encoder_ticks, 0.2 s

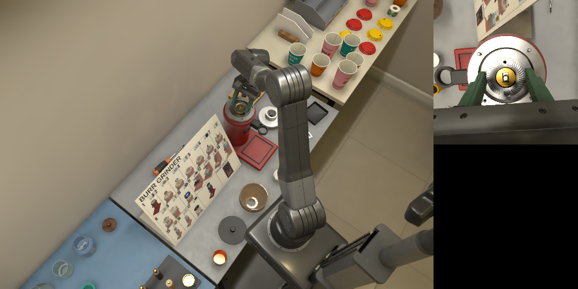R joints 24 46 71 17 75 -130, 537 -215 273, -6 33 -94, 99 17 0, 57. Torso joints 532. Base. Camera 37 448 1450, 32 -35 -88, -69 -73 3
2324,2569,2856,2239,2904,569,57,532,0,0,2048

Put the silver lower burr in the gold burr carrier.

2324,2572,2858,2240,2899,567,47,532,0,0,2048
